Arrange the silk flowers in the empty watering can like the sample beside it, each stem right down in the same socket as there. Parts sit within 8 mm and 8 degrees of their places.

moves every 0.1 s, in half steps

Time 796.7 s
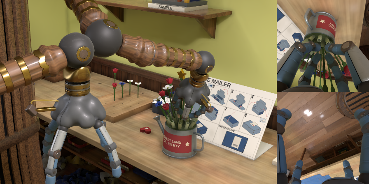C520 R465624461500600500549500587196t500390679i609500679m500609679r391500679e375573413 L551652605490588546468540414022t500521679i521500679m500479679r479500679e474558520

L521492455t500501500m500499499e499486494
L514468450500502498500e488474484
L504442452499504496500t500502500i502500500m500498500r498500500e474464475
L487418468497506495500e465452469
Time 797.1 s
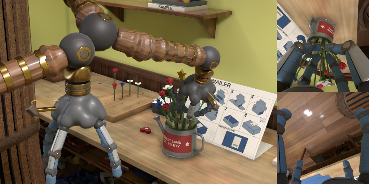C520 R466624461500600500549500587196t500390679i609500679m500609679r391500679e375573413 L554643594493589546467541415025t500522679i522500679m500478679r478500679e471553517

L471406490t500502500i503500499m500498500r498500500e465448471
L460414515497502497500e470454476
L453426537495500497500t500502500i502500500m500498500r498500500e478462482
L444440555496500499500t500501500e489462488
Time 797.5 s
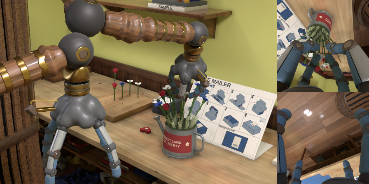C520 R465624461500600500549500587196t500390679i609500679m500609679r391500679e375573413 L545625598496590543466539414029t500524679i524500679m500476679r476500679e463542511

L441450568496500501500t500501500i502500500m500498500r498500500
L439462579494500501500t500501500
L441472586494498499500t500502500m500498500r498500500
L442480592494498499500t500501500e539490510
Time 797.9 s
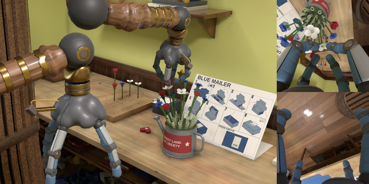C520 R465624461500600500549500587196t500390679i609500679m500609679r391500679e375573413 L532617614497592538467535412032t500526679i526500678m500474679r474500678e465536510

L443486594496498499500t500501500i501500500
L447494595496498499500
L449498597494498501500t500501500i502500500m500499500r499500500
L452502598494498501500
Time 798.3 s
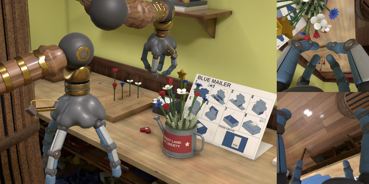C520 R465624461500600500549500587196t500390679i609500679m500609679r391500679e375573413 L520616635497594534468531411034t500527679i527500678m500473679r473500679e479538516

L452504600494498499500e587524553
L454506602e589526563
L454508602496500499500
L456510600494500499500
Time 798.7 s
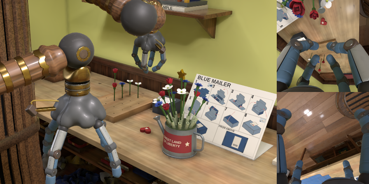C520 R465624461500600500549500587196t500390679i609500679m500609679r391500679e375573413 L510617656498595530468527409035t500527679i528500678m500473679r473500679e500544530

L456510601494498499500
L458512601494498499500
L458514601496498499500
L461514603496498499500e567534621
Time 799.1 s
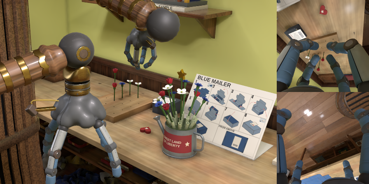C520 R465624461500600500549500587196t500390679i609500679m500609679r391500679e375573413 L501620678497597525470523408035t500527679i528500678m500473679r473500679e519553555

L461514603496498499500e560528628
L460514601496498499500
L462516600496500499500
L462516600496500499500
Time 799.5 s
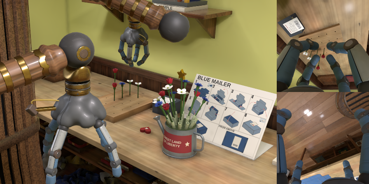C520 R466624461500600500549500587196t500390679i609500679m500609679r391500679e375573413 L494624700498598521470519406035t500527679i528500678m500473679r473500679e531560586

L460516601496498499500e520518629
L462516600495498497500e513512626
L464518598495500497500e502512622
L464518600496500499500e494512616
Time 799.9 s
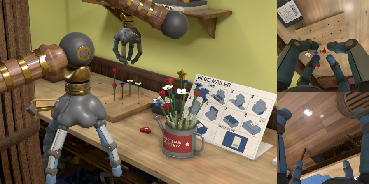C520 R466624462500600500549500587196t500390679i609500679m500609679r391500679e375572413 L486628722498599516471515405035t500527679i528500678m500473679r473500679e534564616

L464518600498498498500e488510613
L464520598498498498500e483506610
L464520598498500498500
L464520598496500499500
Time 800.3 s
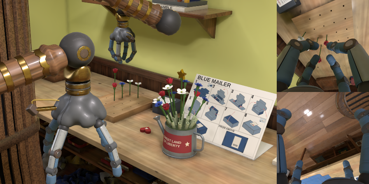C520 R466624462500600500549500587196t500390679i609500679m500609679r391500679e375573413 L478633744499599512472511405035t500527679i528500678m500473679r473500679e529565642

L466524597495500497500
L466526597497500497500e460496599
L467528595498500498500e457492593
L472530588496500499500
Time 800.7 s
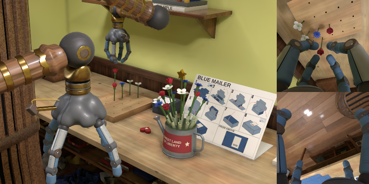C520 R466624462500600500549500587196t500390679i609500679m500609679r391500679e375572413 L471639765500600507472506404035t500527679i528500678m500473679r473500679e520565666

L476532577494500499500
L483534555494500501500
L491532533496500501500
L497520513498500500500
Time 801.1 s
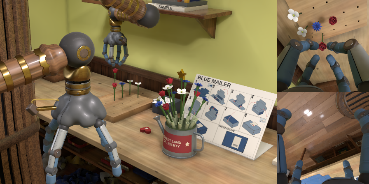C520 R466624462500600500549500587196t500390679i609500679m500609679r391500679e375572413 L467647776499600501472500404035t500527679i528500678m500473679r473500679e510565680

hold
hold
hold
hold
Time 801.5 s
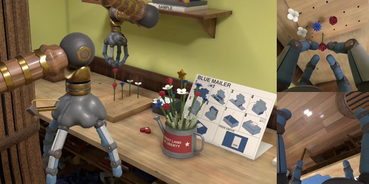C520 R466624461500600500549500587196t500390679i609500679m500609679r391500679e375572413 L468647776499600501472501404035t500527679i528500678m500473679r473500679e509566680

hold
hold
L498498498
hold
hold
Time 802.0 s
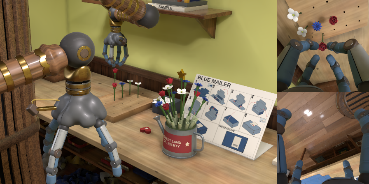C520 R466624462500600500549500587196t500390679i609500679m500609679r391500679e375572413 L468647776499600501472501404035t500527679i528500678m500473679r473500679e509566680

L497510497
L497526497
L496542499e493514497
L494552501t500498500i498500500m500502500r502500500e490516500
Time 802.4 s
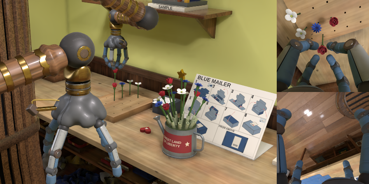C520 R466624462500600500549500587196t500390679i609500679m500609679r391500679e375572413 L468653775499600501472501404035t500527679i528500678m500473679r473500679e508568680

L495558503502500500500i498500499m500502499r502500499e485522499
L495560503t500495498i494500497m500507497r507500497
L495558503t500496500i497500500m500504500r504500500
L495554503t500493500i495500501m500505501r505500501
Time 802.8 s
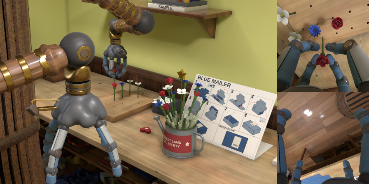C520 R466624462500600500549500587196t500390679i609500679m500609679r391500679e375572413 L467666776499600501472501404025t500523678i523500677m500478677r478500677e504573681

L497544505t500498501i492500502m500507502r507500502
L497534503t500496501i497500501m500504501r504500501
L496516501t500496500i495500500m500504500r505500500
L496504499t500497499i496500498m500504498r504500498
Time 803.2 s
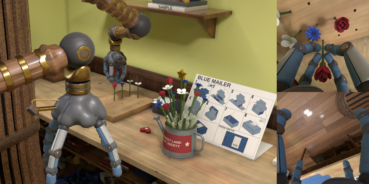C520 R466624462500600500549500587196t500390679i609500679m500609679r391500679e375572413 L467674777499600502472501404016t500518679i519500679m500482679r482500679e500576681

Lt500494497i491500496m500509496r509500496
L498498498t500497500i496500500m500504500r503500500
Lt500497501m500503501r502500501
Lt500498502i499500502m500502502r502500502
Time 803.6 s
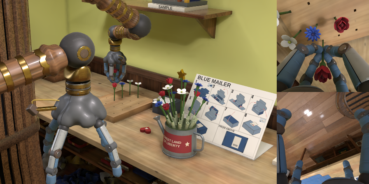C520 R466624462500600500549500587196t500390679i609500679m500609679r391500679e375572413 L467674777499600502472502404007t500514678i513500678m500487679r487500678e500577681

Lt500496500i496500500m500505500r504500500
Lt500495500i495500500m500506500r505500500
Lt500494499i494500499m500506499
Lt500498499i498500499m501503498r502500499
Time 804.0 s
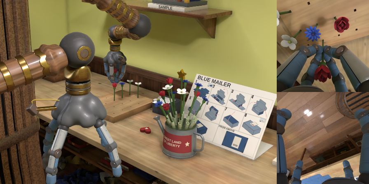C520 R466624462500600500549500587196t500390679i609500679m500609679r391500679e375572413 L467674777499600502472502404002t500511680i511500680m500489681r489500680e500576681

Lt500496497i494500496m500508495r507500496
Lt500493495i490500494m500513492r512500493
Lt500490494i487500492m500515491r514500491
L498496498r513500492
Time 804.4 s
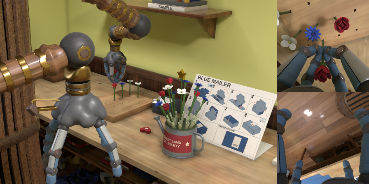C520 R466624462500600500549500587196t500390679i609500679m500609679r391500679e375572413 L467674777499600502472502404000t500510679i511500679m500490680r490500679e500577681

L498488498t500491495e507490503
L498480498
L498468498
L498460498
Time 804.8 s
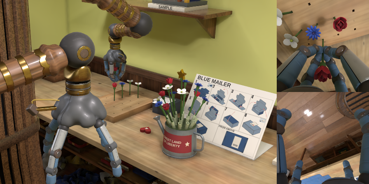C520 R466624462500600500549500587196t500390679i609500679m500609679r391500679e375572413 L467670777499600502472502404000t500510679i510500679m500491679r490500679e502575681

L498456500
L498458498
L498474498
L498490500
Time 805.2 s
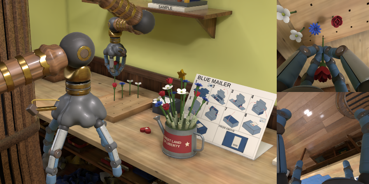C520 R466624462500600500549500587196t500390679i609500679m500609679r391500679e375572413 L467662777499600502472502404000t500510679i510500679m500491679r490500679e505572680

hold
hold
L499476494504500499500e518488490
L502450489508500500500
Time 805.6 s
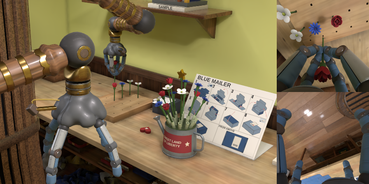C520 R466624462500600500549500587196t500390679i609500679m500609679r391500679e375572413 L467660777499600503472503404000t500510679i510500679m500491679r490500679e506571680

L513432475511502504500
L522426458511504506500
L533426446511502504500e559488422
L538434439511502504500e557488414
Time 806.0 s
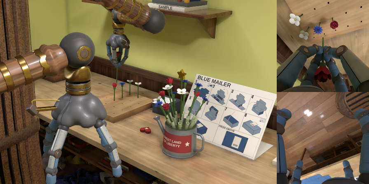C520 R466624461500600500549500587196t500390679i609500679m500609679r391500679e375572413 L472645769497599512470511405000t500510679i510500679m500491679r490500679e517569666

L541440432510502506500e552492407
L544444427508502507500e546494400
L549448424508502507500e541494395
L551452422508504507500e534496390
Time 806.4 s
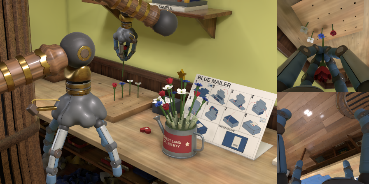C520 R466624462500600500549500587196t500390679i609500679m500609679r391500679e375572413 L482632754493598520468517407000t500510679i510500679m500491679r490500679e528567644

L552454419507504505500e527496388
L552456419505502505500e521496387
L554460419506502507500e514492386
L554462419506502507500e510490383
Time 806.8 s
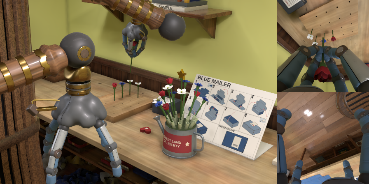C520 R466624462500600500549500587196t500390679i609500679m500609679r391500679e375572413 L494623736490596527465522409000t500510679i510500679m500491679r490500679e532566620

L554464417505502505500e501492383
L556466416505502505500e493492383
L556466416505502505500e486492386
L554466417505502505500e480492388
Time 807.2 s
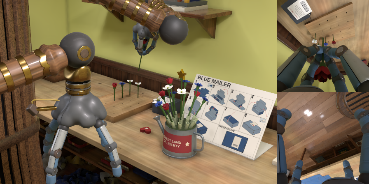C520 R466624461500600500549500587196t500390679i609500679m500609679r391500679e375572413 L507615718487594532463525411000t500510679i510500679m500491679r490500679e531565594

L554468417506502507500e475488393
L556470416506502507500e469488396
L556472416505502505500e465490403
L556472416505502505500e462490410
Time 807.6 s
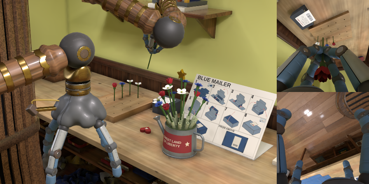C520 R466624461500600500549500587196t500390679i609500679m500609679r391500679e375572413 L519608699483591537460528413000t500510679i510500679m500491679r490500679e524563572

L556472416506502507500i489500494m500513493r512501493e460490417
L556474416504502507500e459490423
L556474416503502505500e459490431
L556476416505502505500e460490437
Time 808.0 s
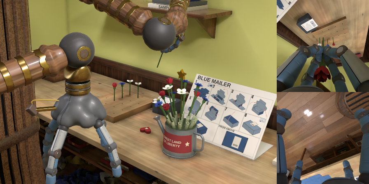C520 R466624461500600500549500587196t500390679i609500679m500609679r391500679e375572413 L532602680480589542457530415000t500510679i510500679m500491680r490500679e515561555

L556478416505502505500e461490443
L556480416503502505500e463492451
L553482415504502507500e466490458
L553486415504502507500e467492460
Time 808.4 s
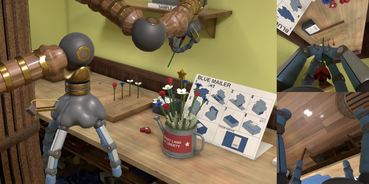C520 R465624461500600500549500587196t500390679i609500679m500609679r391500679e375572413 L544598661476586546454532417000t500510679i510500679m500491680r490500679e506559543

L553490413503502505500e470492466
L550494411503502505500e473492471
L548500410503502505500e476494476
L546506410501502506500e481494479
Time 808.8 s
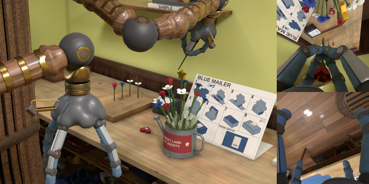C520 R465624461500600500549500587196t500390679i609500679m500609679r391500679e375572413 L556596641473583549451533419000t500510679i510500679m500491680r490500679e500558536

L540516412501502506500e484494483
L535524415499502506500
L528534420499502506500
L523542427
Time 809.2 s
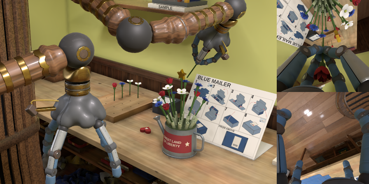C520 R465624461500600500549500587196t500390679i609500679m500609679r391500679e375572413 L564601621470580551448531420000t500510679i510500679m500491680r490500679e496558533

L517556435497500503500
L512568440497502503500e492512500
L506582450497504503500e488520501
L498592462494504501500e487528505
